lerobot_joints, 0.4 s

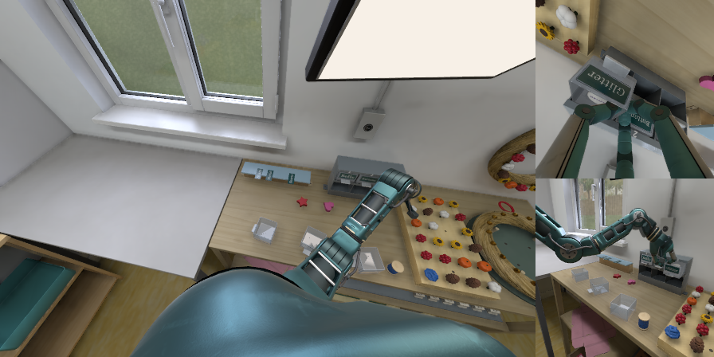R joints 67 38 83 -18 -70 -113, 346 -580 156, 50 -34 -80, 54 84 -3, 0, tips 0 -10 152, 6 3 151, -6 3 151. Torso joints 644. Base. Camera 101 -26 732, 59 -21 -78, -33 -94 0
{"j1.pos": 66.8, "j2.pos": 38.1, "j3.pos": 83.4, "j4.pos": -17.5, "j5.pos": -70.5, "j6.pos": -112.9, "grip.pos": 0, "thumb_x.pos": 0.0, "thumb_y.pos": -10.4, "thumb_z.pos": 152.1, "index_x.pos": 5.6, "index_y.pos": 3.2, "index_z.pos": 150.8, "middle_x.pos": -5.6, "middle_y.pos": 3.2, "middle_z.pos": 151.5, "t1.pos": 643.6, "forward.pos": 0.0, "left.pos": 0.0, "turn_left.pos": 0.0}

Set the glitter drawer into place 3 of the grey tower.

{"j1.pos": 65.6, "j2.pos": 41.0, "j3.pos": 79.2, "j4.pos": -19.1, "j5.pos": -71.3, "j6.pos": -112.9, "grip.pos": 16, "thumb_x.pos": 0.0, "thumb_y.pos": 12.7, "thumb_z.pos": 138.2, "index_x.pos": -20.3, "index_y.pos": -11.1, "index_z.pos": 130.3, "middle_x.pos": 20.6, "middle_y.pos": -11.3, "middle_z.pos": 129.3, "t1.pos": 643.7, "forward.pos": -0.2, "left.pos": 0.0, "turn_left.pos": 0.0}
